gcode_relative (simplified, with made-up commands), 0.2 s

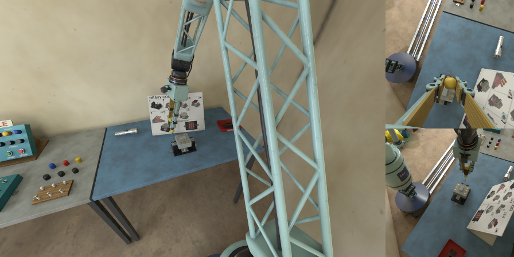R 743 61 240, 0 22 -98, 99 13 3, 31. Base. Head -20 38. Camera 60 180 725, 74 -27 -61, -34 -94 0

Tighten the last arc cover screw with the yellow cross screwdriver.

G91 G1 X-0.4 Y1.4 Z0.0 A0.0 B-0.1 C-17.8 S0.0
